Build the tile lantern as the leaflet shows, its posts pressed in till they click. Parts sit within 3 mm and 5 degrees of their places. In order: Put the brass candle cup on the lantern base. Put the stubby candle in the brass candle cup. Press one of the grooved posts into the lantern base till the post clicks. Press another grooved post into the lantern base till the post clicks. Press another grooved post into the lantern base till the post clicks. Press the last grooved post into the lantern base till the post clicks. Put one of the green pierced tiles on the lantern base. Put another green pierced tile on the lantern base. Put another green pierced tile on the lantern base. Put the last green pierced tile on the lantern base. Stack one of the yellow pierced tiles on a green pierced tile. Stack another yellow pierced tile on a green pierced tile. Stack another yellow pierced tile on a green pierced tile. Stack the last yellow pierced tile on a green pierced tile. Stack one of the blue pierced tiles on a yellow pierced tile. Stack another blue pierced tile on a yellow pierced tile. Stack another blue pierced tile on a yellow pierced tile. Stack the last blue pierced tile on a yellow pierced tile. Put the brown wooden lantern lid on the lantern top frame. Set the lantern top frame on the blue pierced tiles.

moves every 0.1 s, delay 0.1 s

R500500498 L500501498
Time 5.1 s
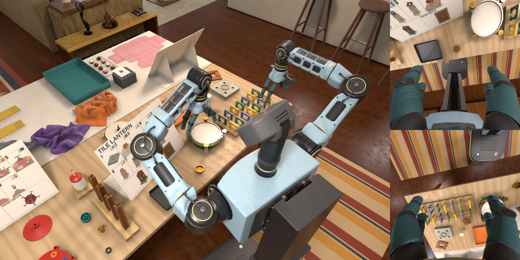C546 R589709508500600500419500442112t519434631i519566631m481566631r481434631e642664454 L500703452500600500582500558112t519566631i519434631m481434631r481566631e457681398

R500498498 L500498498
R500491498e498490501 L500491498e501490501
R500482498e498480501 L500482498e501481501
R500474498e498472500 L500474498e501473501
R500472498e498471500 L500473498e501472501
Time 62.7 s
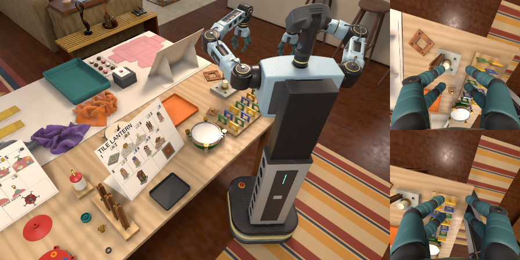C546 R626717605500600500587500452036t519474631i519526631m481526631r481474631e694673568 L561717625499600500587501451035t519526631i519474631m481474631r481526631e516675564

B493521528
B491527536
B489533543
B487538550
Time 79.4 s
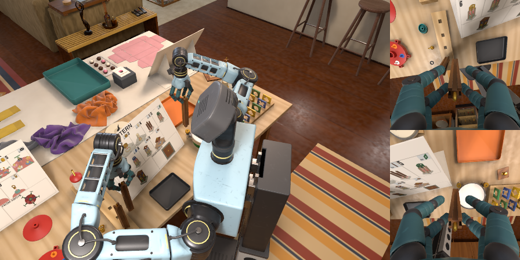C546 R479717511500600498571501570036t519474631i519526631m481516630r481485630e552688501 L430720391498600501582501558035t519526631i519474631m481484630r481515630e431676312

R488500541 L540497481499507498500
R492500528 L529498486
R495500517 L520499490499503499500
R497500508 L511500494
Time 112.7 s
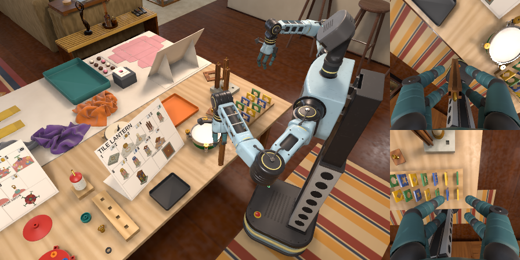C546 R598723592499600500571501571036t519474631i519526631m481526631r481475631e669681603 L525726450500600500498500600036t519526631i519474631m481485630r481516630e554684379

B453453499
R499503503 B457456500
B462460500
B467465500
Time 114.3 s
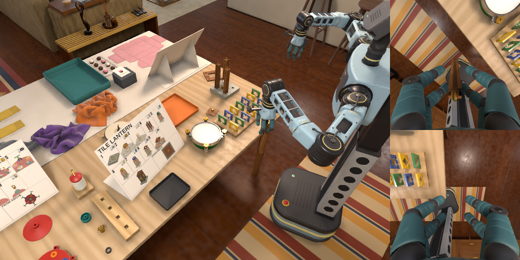C546 R641724613500600500567500574036t519474631i519526631m481526631r481475631e715681628 L573726469500600500494500600036t519526631i519474631m481485630r481516630e606684401

B501455527
B501451531
B501447534
B501442536
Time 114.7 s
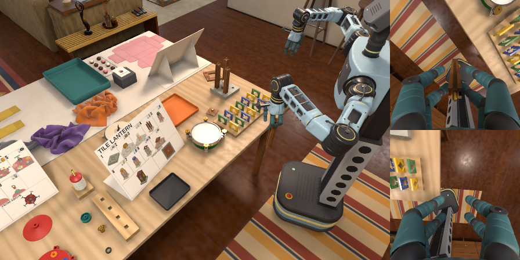C546 R639724626500600500561500579036t519474631i519526631m481526631r481475631e712681646 L584726476500600500486500599036t519526631i519474631m481485630r481516630e621684411

B501438537
B502435539
B502433541
B502431543
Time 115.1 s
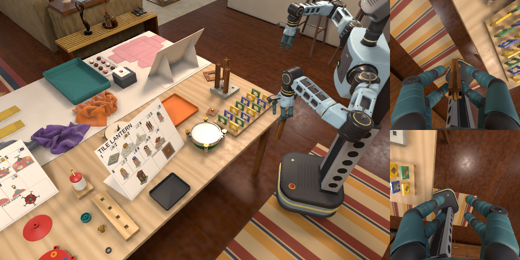C546 R635724644500600499552501585036t519474631i519526631m481526631r481475631e706681670 L597726490500600500475500597036t519526631i519474631m481485630r481516630e641684427

B502429544
B502428545
B502427545
B502427545
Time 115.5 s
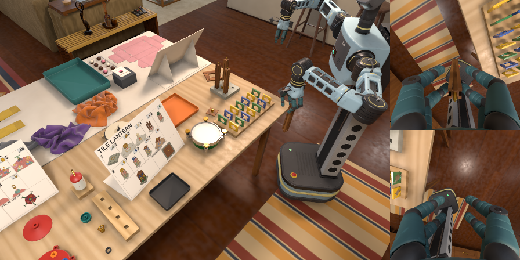C546 R629724662500600500541500591036t519474631i519526631m481526631r481475631e696681698 L611726504500600500463500593036t519526631i519474631m481485630r481516630e664684448

B502428544
B502429543
B502430543
B502433542
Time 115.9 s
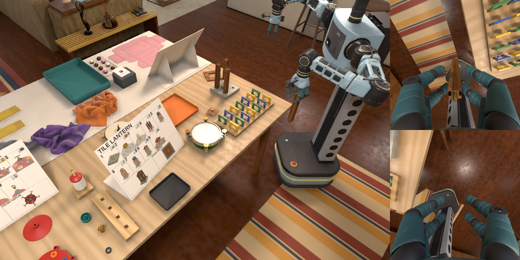C546 R620724682500600499529501596036t519474631i519526631m481526631r481475631e682681724 L622726522500600500451500587036t519526631i519474631m481485630r481516630e682684473

B502436540
B501439537
B501442535
B501447533
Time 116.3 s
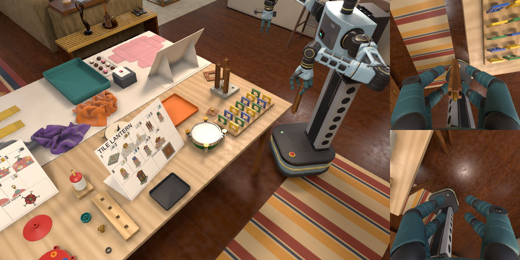C546 R610724697500600499518501598036t519474631i519526631m481526631r481475631e665681747 L630726539500600500442500581036t519526631i519474631m481485630r481516630e696684497

B501451530
B500456527
B500461524
B500467521
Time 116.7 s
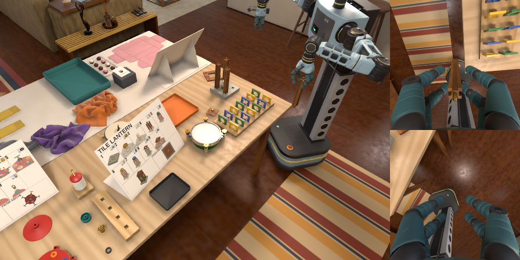C546 R601724707500600499509501600036t519474631i519526631m481526631r481475631e652681763 L635726551500600500435500576036t519526631i519474631m481485630r481516630e705684516

B500472517
B500478513
B500484510
B500491506
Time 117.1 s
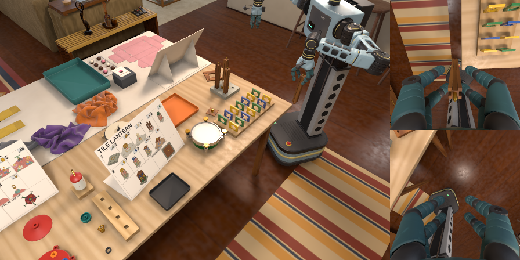C546 R596724712500600500504500600036t519474631i519526631m481526631r481475631e644681771 L637726558500600500431500573036t519526631i519474631m481485630r481516630e709684528

B501496502
B506496500
B515490500
B525483500
